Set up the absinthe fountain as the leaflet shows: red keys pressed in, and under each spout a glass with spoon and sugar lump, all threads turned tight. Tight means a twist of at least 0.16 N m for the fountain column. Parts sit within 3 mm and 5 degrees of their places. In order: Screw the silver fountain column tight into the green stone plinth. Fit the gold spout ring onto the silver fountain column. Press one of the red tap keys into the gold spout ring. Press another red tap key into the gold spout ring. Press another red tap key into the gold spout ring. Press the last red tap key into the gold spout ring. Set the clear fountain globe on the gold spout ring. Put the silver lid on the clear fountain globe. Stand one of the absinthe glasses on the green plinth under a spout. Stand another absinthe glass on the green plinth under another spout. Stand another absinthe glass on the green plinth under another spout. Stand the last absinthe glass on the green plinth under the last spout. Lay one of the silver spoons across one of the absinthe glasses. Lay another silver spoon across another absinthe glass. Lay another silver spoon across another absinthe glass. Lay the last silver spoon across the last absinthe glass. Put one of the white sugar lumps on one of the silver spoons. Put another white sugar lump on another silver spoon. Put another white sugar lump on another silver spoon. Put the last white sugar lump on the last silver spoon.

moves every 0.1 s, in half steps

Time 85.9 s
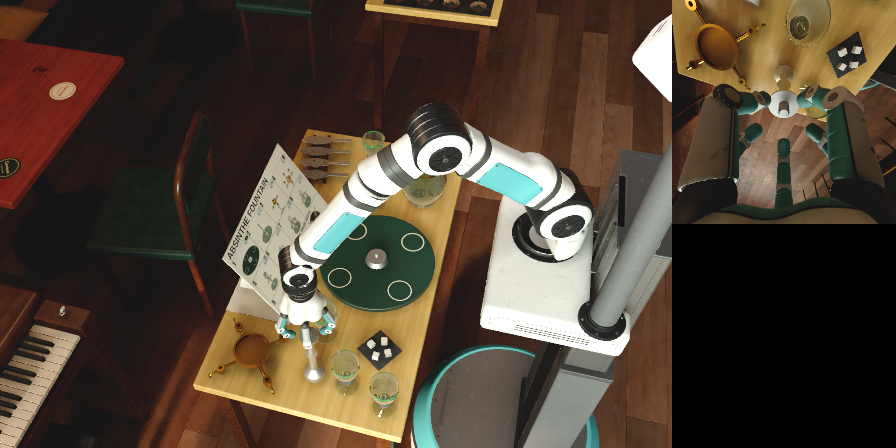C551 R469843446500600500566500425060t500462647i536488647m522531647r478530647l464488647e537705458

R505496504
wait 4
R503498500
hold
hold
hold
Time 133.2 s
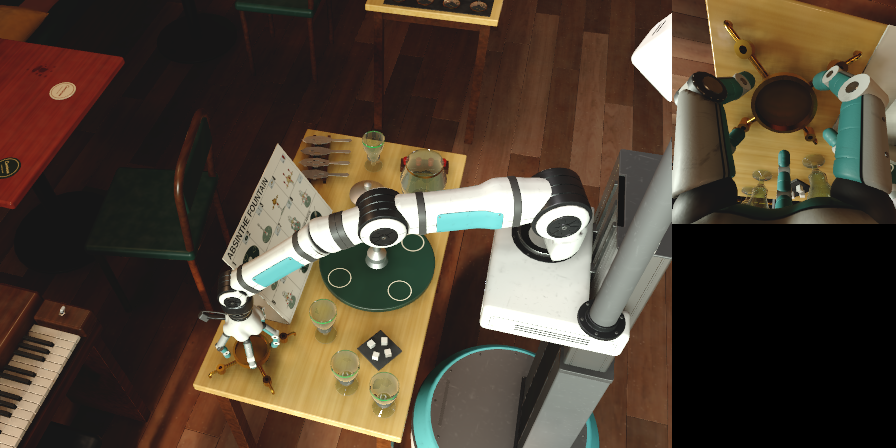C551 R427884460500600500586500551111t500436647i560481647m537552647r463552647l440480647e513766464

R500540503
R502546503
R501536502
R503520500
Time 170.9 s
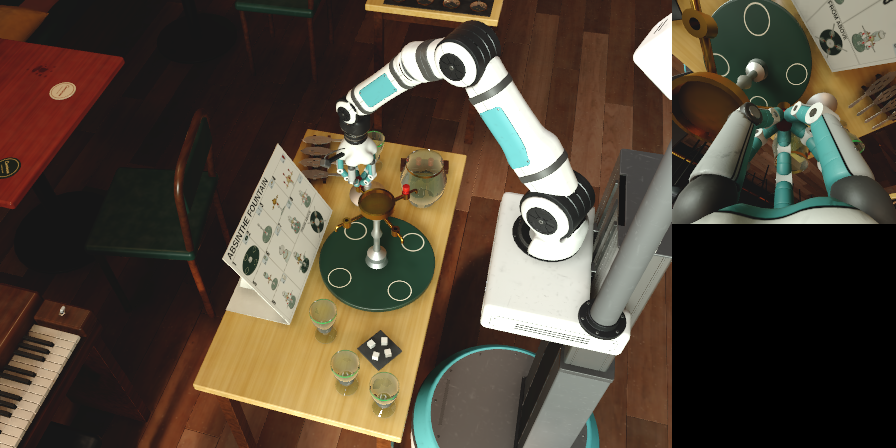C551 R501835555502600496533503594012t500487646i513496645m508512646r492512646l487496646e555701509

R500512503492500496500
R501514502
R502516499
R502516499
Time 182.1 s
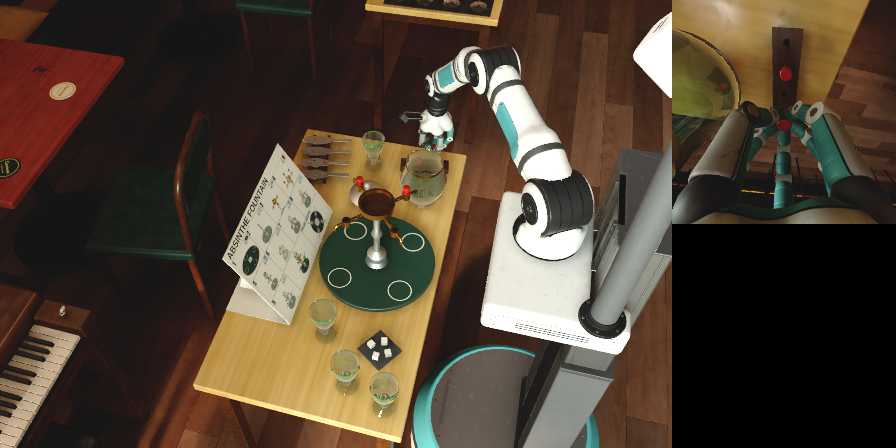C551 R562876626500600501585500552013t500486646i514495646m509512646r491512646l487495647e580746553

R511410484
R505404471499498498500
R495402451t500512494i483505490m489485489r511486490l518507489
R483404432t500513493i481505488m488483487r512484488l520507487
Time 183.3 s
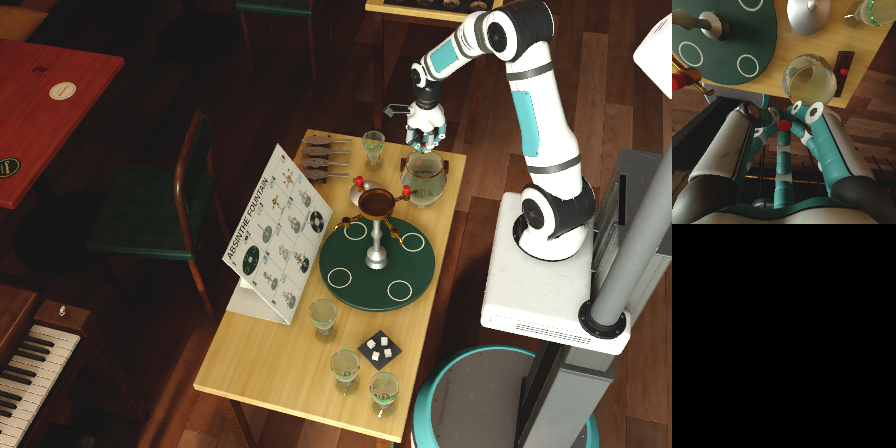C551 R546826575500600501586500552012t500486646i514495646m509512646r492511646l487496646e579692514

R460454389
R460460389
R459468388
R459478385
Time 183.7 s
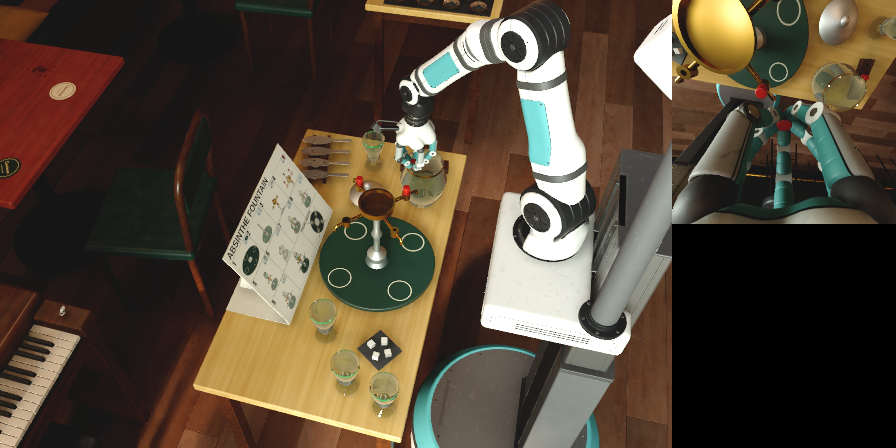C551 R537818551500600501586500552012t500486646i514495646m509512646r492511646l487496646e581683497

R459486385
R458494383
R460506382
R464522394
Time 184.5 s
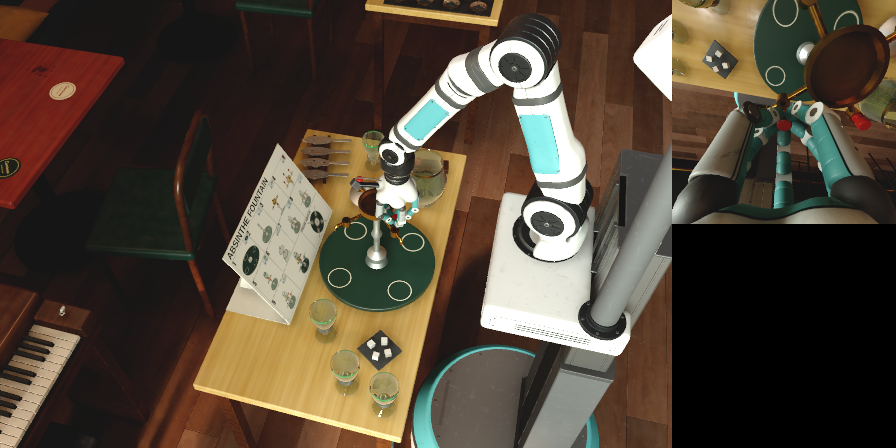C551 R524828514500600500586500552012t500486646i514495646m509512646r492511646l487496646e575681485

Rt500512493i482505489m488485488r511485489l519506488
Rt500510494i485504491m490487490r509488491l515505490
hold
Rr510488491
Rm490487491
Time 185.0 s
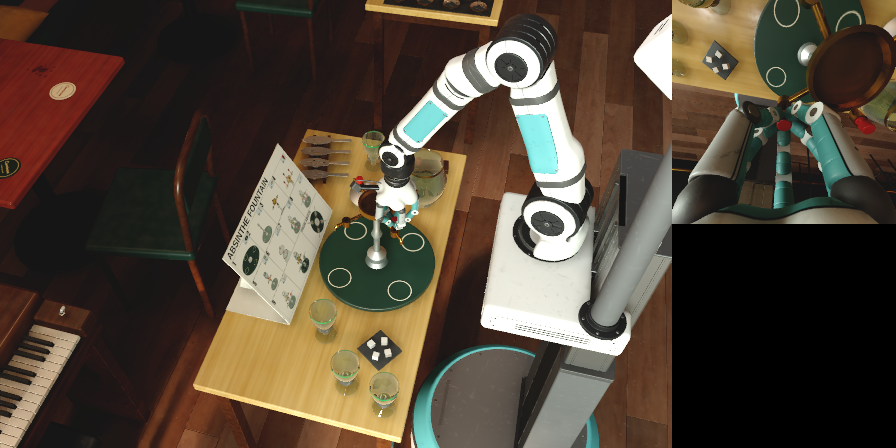C551 R524829514500600500586500552013t500486646i514495646m509512646r492512646l487495646e573682485

hold
hold
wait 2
R502500503
hold
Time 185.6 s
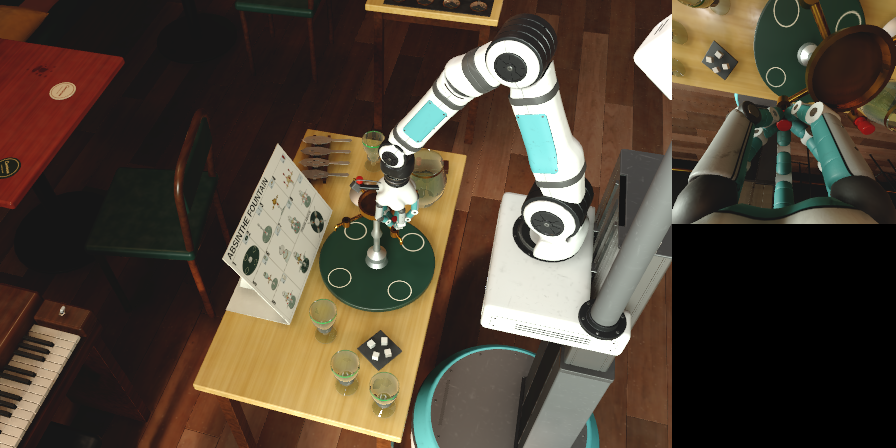C551 R524829514500600500586500552013t500486646i514495646m509512646r492512646l487495646e573682486

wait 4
R503500500
hold
hold
hold
R502506499t500513492i481505488m488484487r512485488l519507487
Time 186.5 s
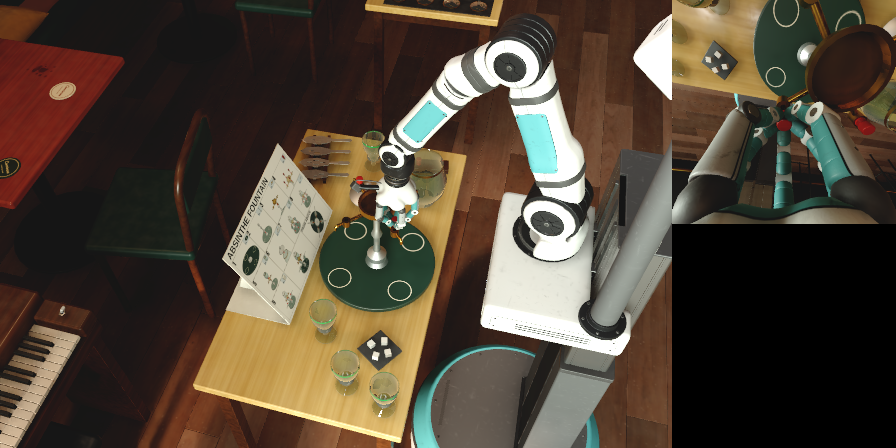C551 R524830514500600500586500552013t500486646i514495646m509512646r492512646l487495646e573682486

R502514499m487483486r513484487l520507487
R500518500t500514492i480505487
R501518502
R504514499504500502500
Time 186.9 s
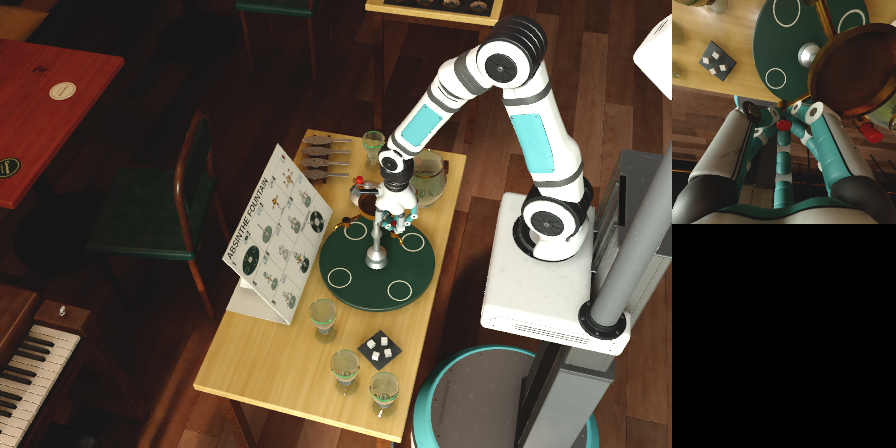C551 R524834514500600500586500551012t500486646i514495646m509512646r492511646l487496646e570684487

R505510496507500502500
R505508496508500504500
R503508498506500505500
R503508498505500504500
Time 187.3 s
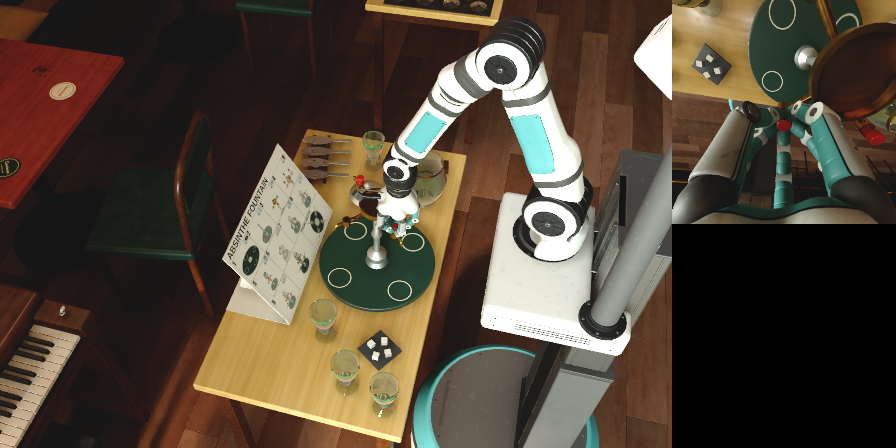C551 R524835513497600505586500552012t500486646i514495646m509512646r492511646l487496646e569684487

R502510499504500502500
R503514500t500515491i479506486m487482486r513483486l522507485
R502516503t500517490i477507484m486480484r515480484l524508483
R502516503t500518488i475508482m484478481r516479481l527509480
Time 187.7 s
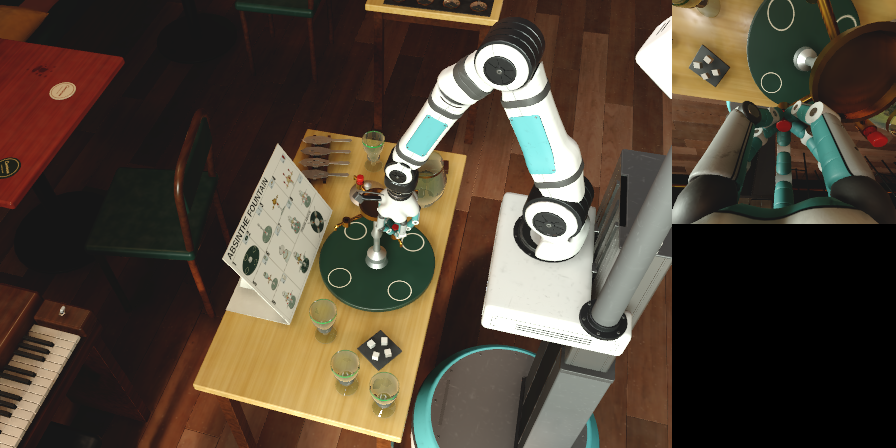C551 R524836513496600507586500552012t500486646i514495645m509511646r492511646l487496646e568684487

Rt500520487i474509480m483477480r517477480l528509479
hold
Rt500519488i474509481
R502514503
R502504503499500498500
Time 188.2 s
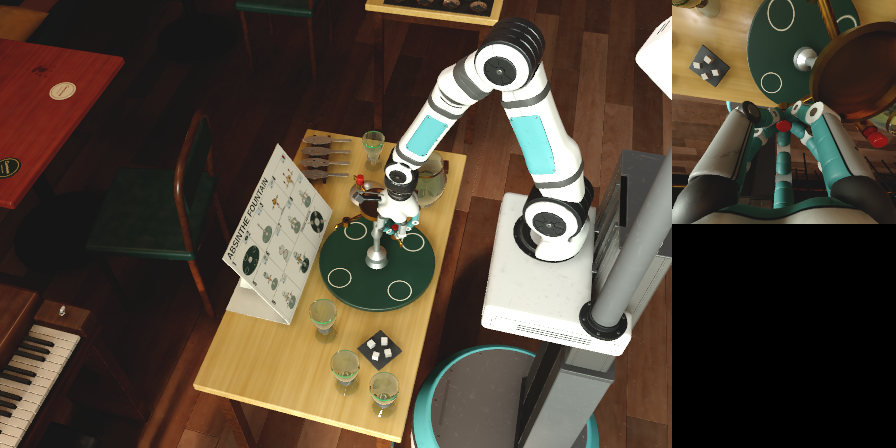C551 R524836513496600507586500552012t500486646i514495645m508511646r492511646l487495646e568684487

R501494504496500498500
R502490506495500496500
R500488507492500496500
R499488506492500496500t500517490i476508484m485479483r515479483l525508483
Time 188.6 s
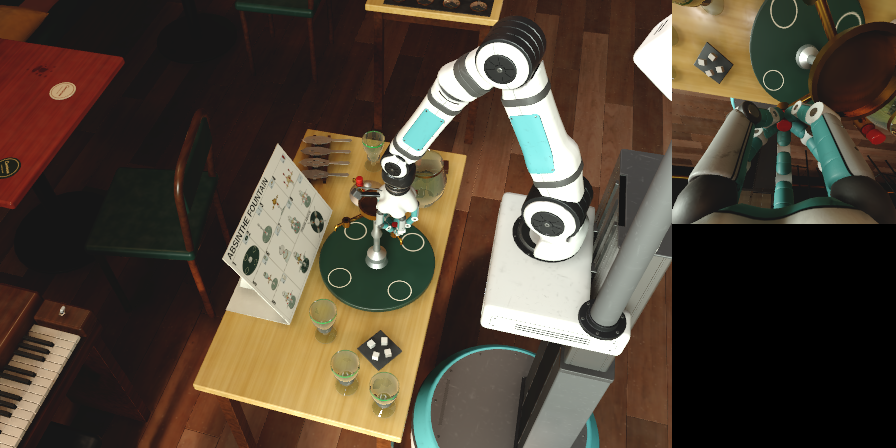C551 R524835514499600502586500552012t500486646i514495646m509512646r492511646l487496646e569684487

R500486503493500498500t500513492i481506487m488483487r512483487l520507487
hold
Rt500514492
Ri480507487m487483487
Rt500516491i477508485m486481485r514481485l523508485
Rt500514492i480507487m487483487r512484487l520507487
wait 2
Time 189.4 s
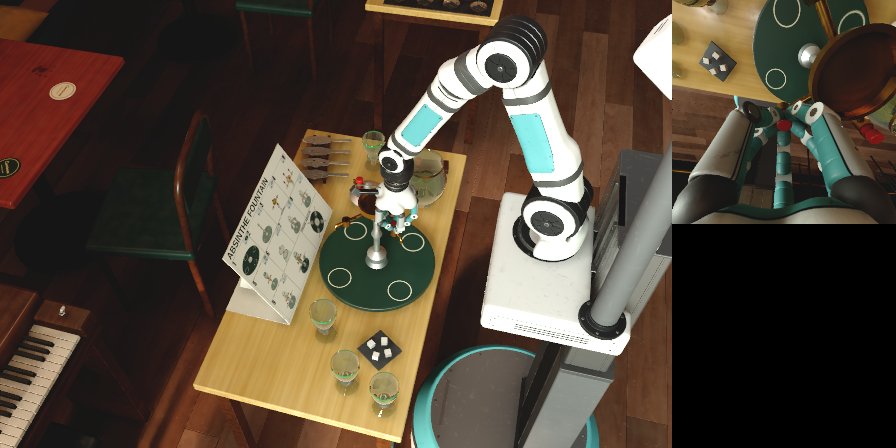C551 R523833514500600500586500552012t500486646i514495646m509512646r492511646l487495646e570684488

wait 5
R506502501500498500500
R507506500500496500500
R506504501
hold
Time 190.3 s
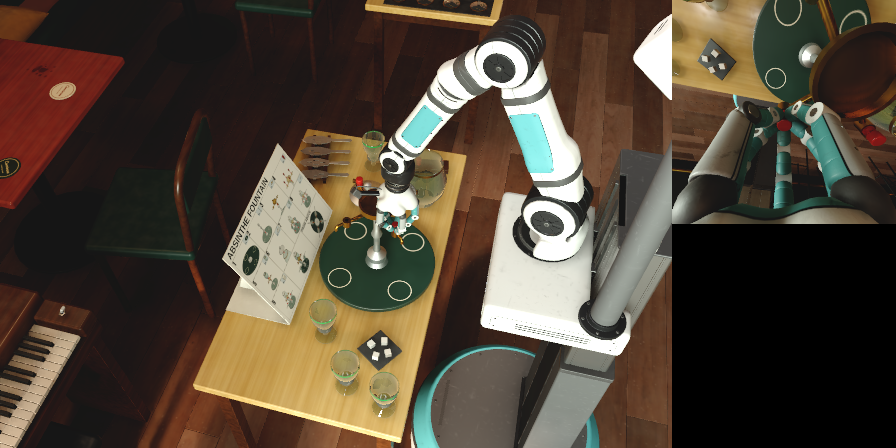C551 R524834514500600500585500553012t500486646i514495646m509512646r492511646l487496646e569684488

hold
Rt500511494i484505490m490487490r510487491l515505491
Rt500504498i494502497m497495497r503496497l505502497
Rt500499500i501500500m500501500r500501500l499500500
hold
Rt500499500i501500500m501500500r500500499
Rm501500499r500500499l500500499
Rt500497499i503499499m502502499r499502499l498499499
Rt500494499i505498499m503505499r497504499l494498499
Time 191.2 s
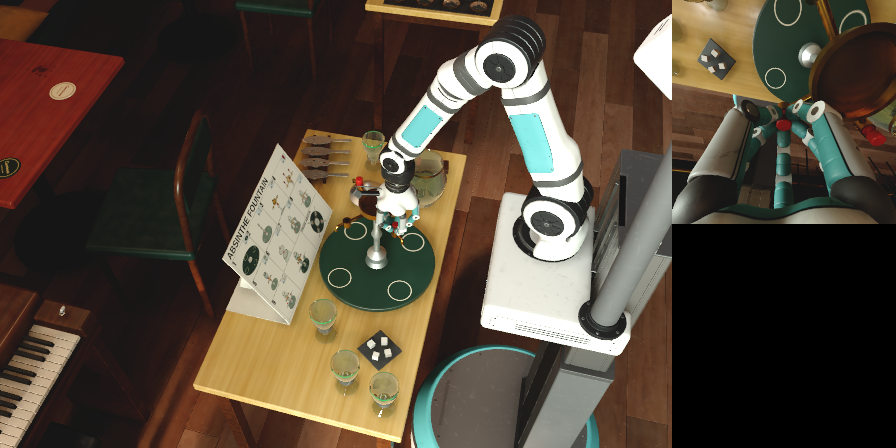C551 R524834514500600500585500553018t500483646i516495646m510514646r490514646l484495647e569684488

Rt500494500i505498500m503504500r497505500l493498500
Rt500497501m502503501r497503501l496499501
Rr499502501
hold
hold
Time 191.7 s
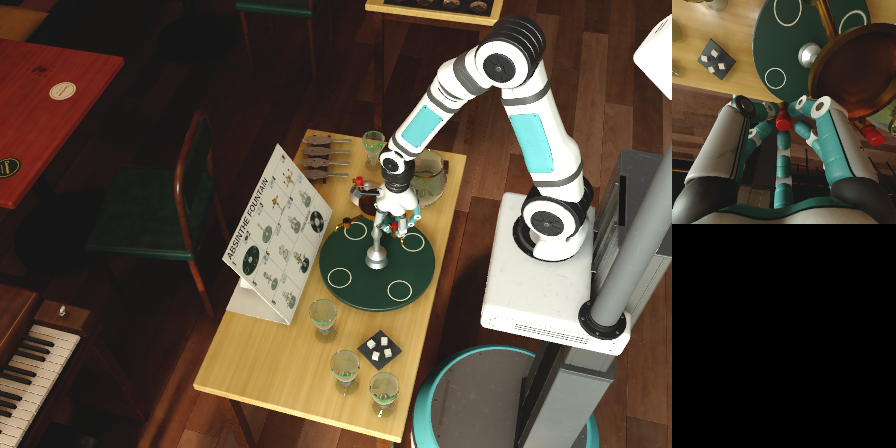C551 R524834514500600500585500553028t500478647i521493646m513518647r487518646l479493647e569684488

hold
R502478503i500501500r500499500
R504454512
R510444535499498498500
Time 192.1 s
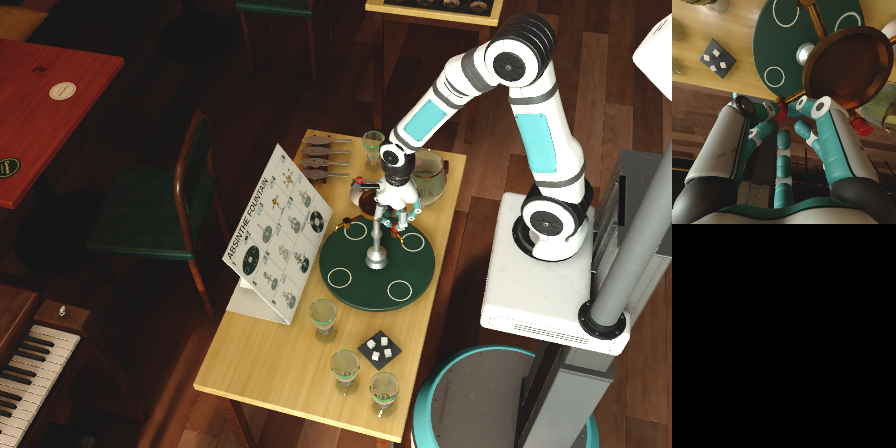C551 R524828516500600500584500554027t500478647i521494646m513518647r487517646l479493647e573682486

R516448561498494497500
R520468588496492498500
R523486606496492498500
R526500616498492497500
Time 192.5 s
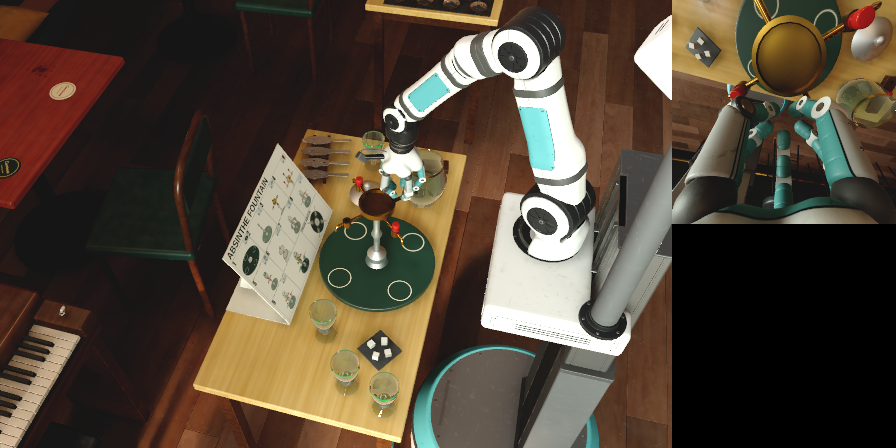C551 R529822536501600497581501558027t500478647i521494646m513518647r487517646l479493647e577682491

R527508618499492498500
R529514619499490498500
R529520619499490498500
R529530616500490500500
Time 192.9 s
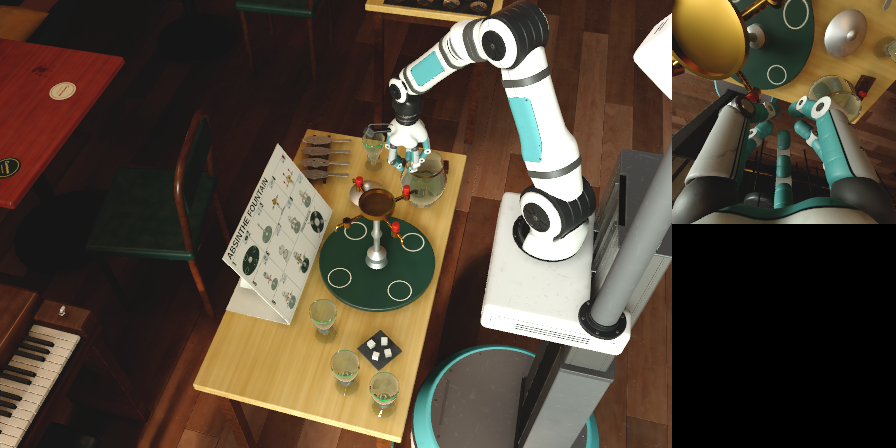C551 R535826563502600495577501564027t500478647i521494646m513518647r487517646l479493647e574689506

R529538614502490499500
R529542614502490499500
R528546612501490502500
R528550609501492502500
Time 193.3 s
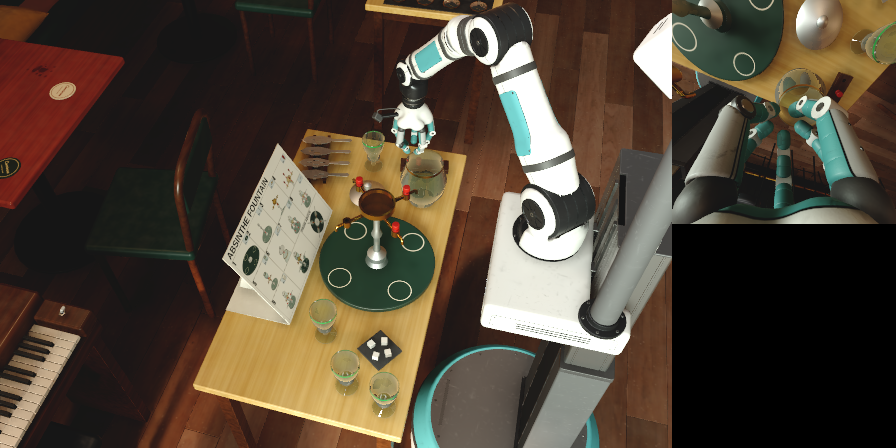C551 R541836588503600494572502569027t500478647i521494646m513518647r487517646l479493647e573701524

R529552606503492500500
R529554604504490502500
R528556602502488503500
R527562600502490503500
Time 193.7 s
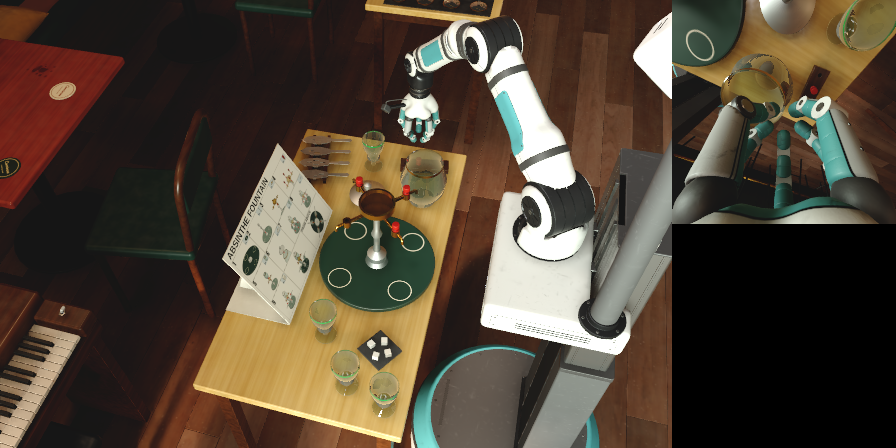C551 R547848611502600495566503575027t500478647i521494646m513518647r487517646l479493647e574718539

R525570595504490502500
R519586574504492502500
R510600553507496502500
R504602528507498502500
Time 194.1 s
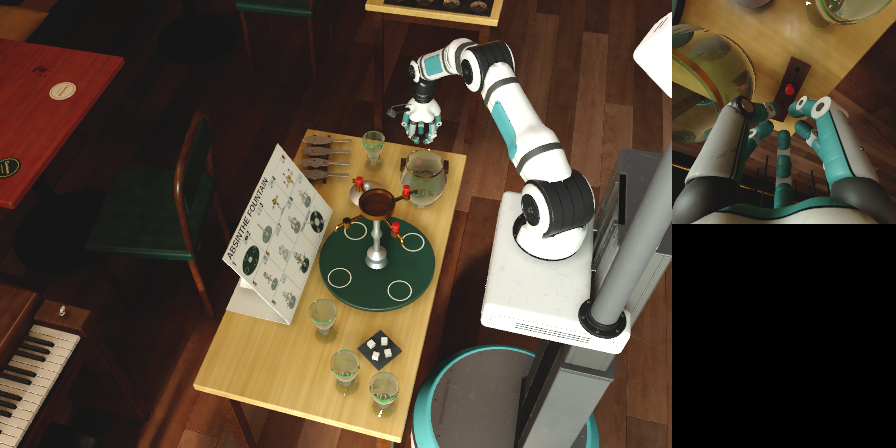C551 R551869627501600497563502578027t500478647i521494646m513518647r487517646l479493647e576742550

R497594510507500502500
R496574501
R498550497
R500522497503500500500
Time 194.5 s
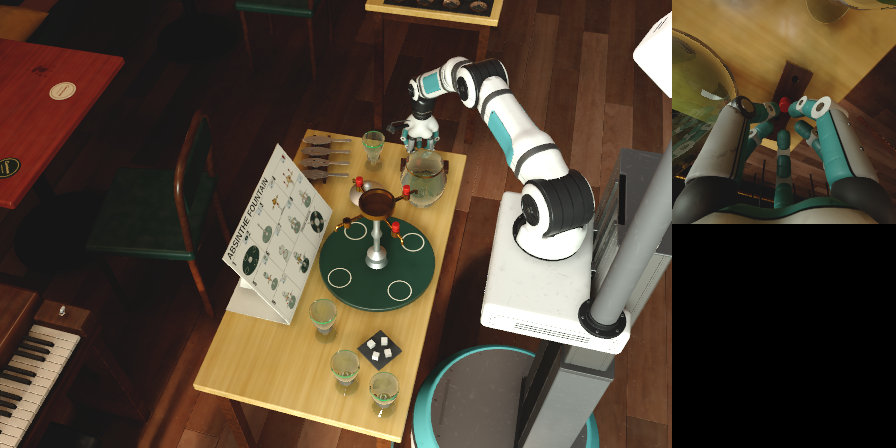C551 R551883628500600499563501578027t500478647i521494646m513518647r487517646l479493647e575756553

R500504497
hold
hold
hold
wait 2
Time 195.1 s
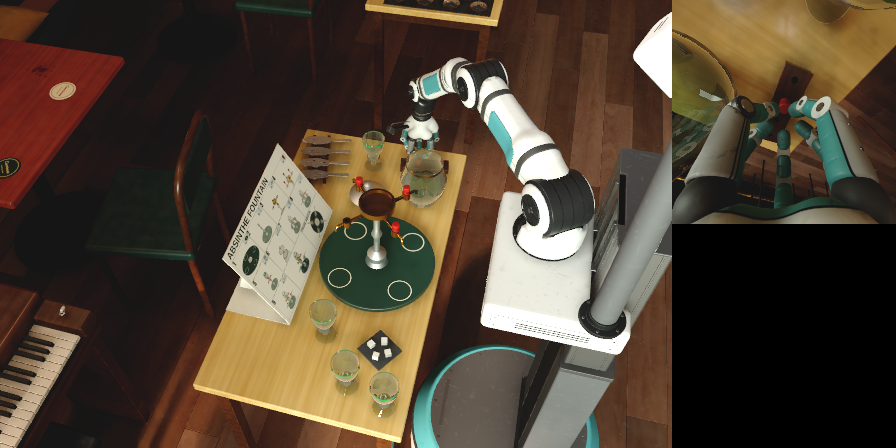C551 R550884628500600500563500578027t500478647i521494646m513518647r487517646l479493647e575756553

R499496496
hold
hold
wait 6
R503518500
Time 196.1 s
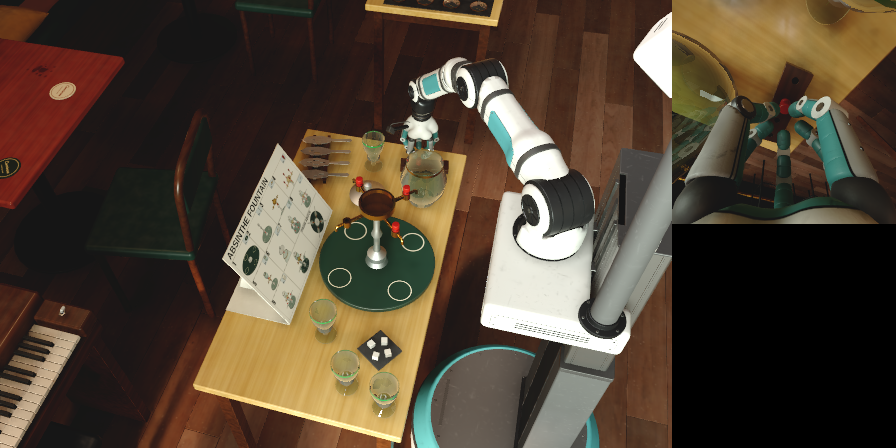C551 R550883627500600500563500578027t500478647i521494646m513518647r487517646l479493647e575756553

R502540503
R503546500
R502536499
R500520497
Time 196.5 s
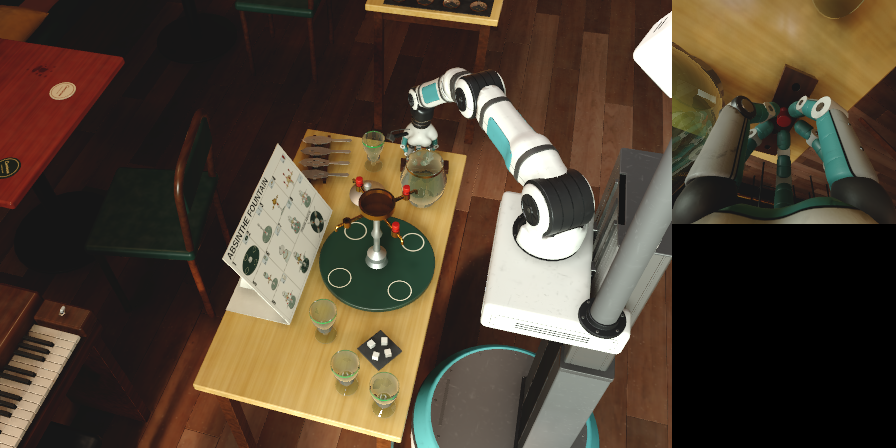C551 R550892628500600500563500578027t500478647i521494646m513518647r487517646l479493647e575765553

hold
hold
hold
Rt500502500i499500501m499499500r501499501l502501500
Rt500505500i496501501m497496500r503497501l506502500
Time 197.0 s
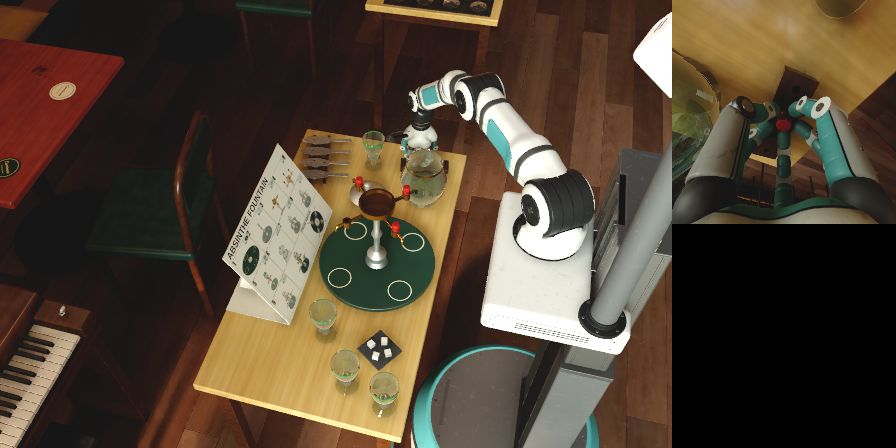C551 R550893628500600500563500578026t500479647i521494647m513518647r487517647l480494647e575766553

Rt500505500r503496500
Rt500505500i494501500m497496500r504495500l506502500
Rt500505500i493502499m497496500r504495499l506502499
Rt500505500m497496500r503495500l506502500
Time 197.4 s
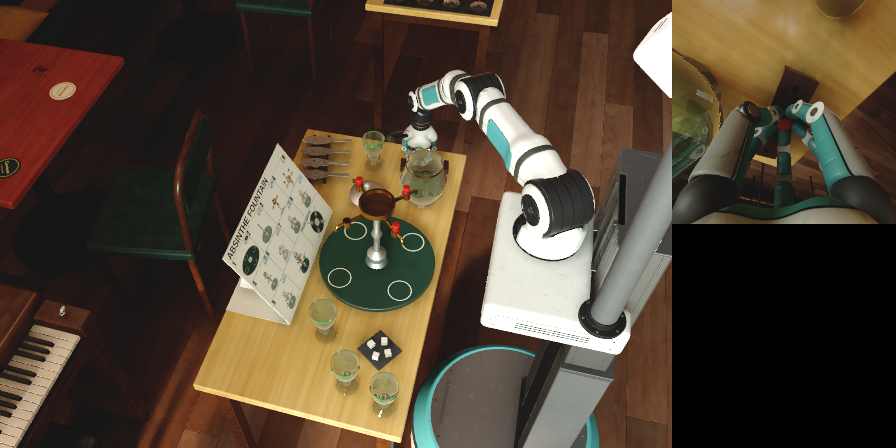C551 R550893628500600500563500578016t500485647i516495648m510514647r491513648l485495648e575766553

Rt500501499i498501499m499498499r501498499l503501499
Rt500507496i490503494m494492494r506491494l510503494
Rt500513492i482506488m489485488r512484487l518506487
Rt500517490i477507484m486481485r514480484l523507483
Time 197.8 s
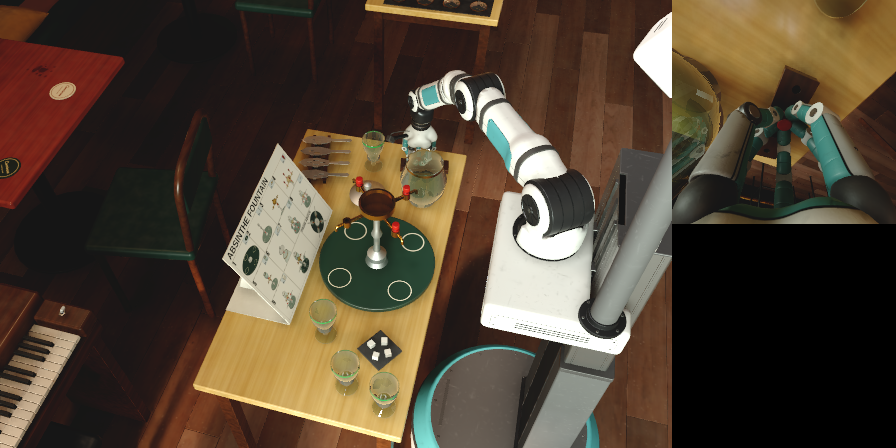C551 R550893628500600500563500578013t500486647i514495647m509512646r492512647l487496647e575766553

Rt500516490m487482486r514481485
Rl522507485
Rl521507485
Rt500515491i478507486
hold
R502494499
